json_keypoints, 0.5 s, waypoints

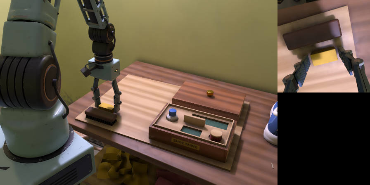R 383 200 37, 0 0 -100, -29 96 0, 74. Base. Camera -156 -484 592, 62 60 -50, 69 -72 0
{"arm": {"points": [382.7, 199.9, 157.3, 396.2, 154.8, 37.4, 369.5, 244.5, 37.2]}, "base": [0.0, 0.0, 0.000]}

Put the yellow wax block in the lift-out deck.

{"arm": {"points": [382.7, 200.7, 157.5, 390.1, 174.8, 37.6, 375.1, 225.2, 37.3]}, "base": [-0.2, 0.3, 0.000]}
